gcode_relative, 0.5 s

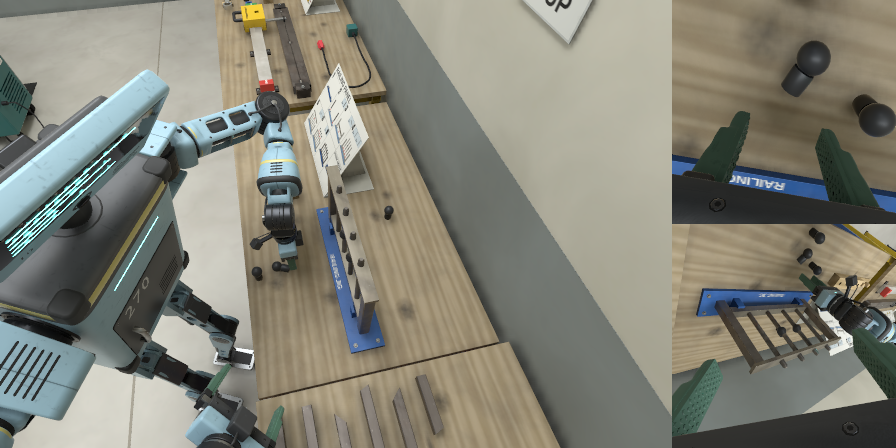R 409 -191 381, -3 76 -65, -85 33 42, 110. L 334 243 87, 5 0 -100, -38 93 -2, 57. Base. Camera 578 -290 1088, -11 56 -82, 98 20 0

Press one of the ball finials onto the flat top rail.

T2 G91 G1 X-27.4 Y-2.8 Z-8.3 A0.7 B-0.7 C-17.8 S56.9
